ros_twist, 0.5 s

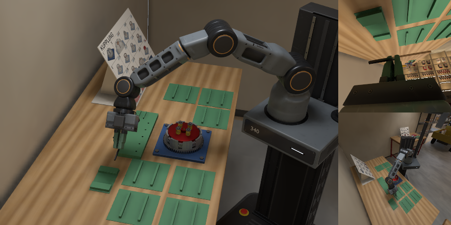R 610 -298 133, 53 32 -78, -50 87 2, 5. Base. Camera 1421 600 1088, -63 -54 -56, -67 74 4

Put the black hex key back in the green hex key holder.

twist: {linear: {x: 0.064, y: -0.018, z: -0.153}, angular: {x: 0.15, y: -0.28, z: 0.01}}
gripper: {position: 0.000}
cmd_vel: {linear: {x: 0.000, y: 0.000}, angular: {z: 0.000}}
